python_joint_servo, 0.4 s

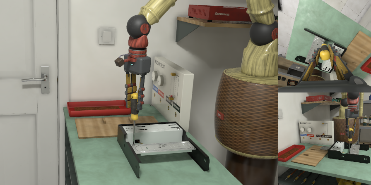R joints -15 27 31 76 -3 48 169, 645 160 229, -3 -5 -100, 48 -88 3, 31. Torso joints 411. Camera 976 1344 620, -27 -92 -27, -96 26 5
arm.servo_j([-0.270, 0.471, 0.536, 1.331, -0.051, 0.836, 2.947])
arm.gripper.move(0.031)
torso.move(0.411)

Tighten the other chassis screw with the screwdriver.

arm.servo_j([-0.271, 0.444, 0.541, 1.352, -0.057, 0.819, 2.836])
arm.gripper.move(0.022)
